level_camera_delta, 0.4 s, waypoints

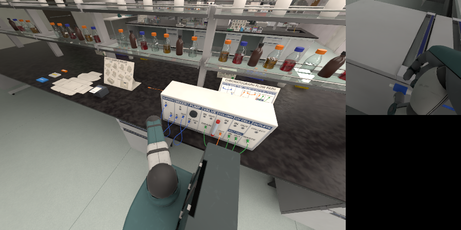R -105 991 524, 40 54 74, -88 -1 48, 15, tips 17 25 107, 17 68 108, 6 44 74. Base. Head -66 46. Camera 1559, 0 72 70, 100 0 0

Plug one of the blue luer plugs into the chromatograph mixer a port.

R506500511500502500496t500502500i500498501m500500500 E501500
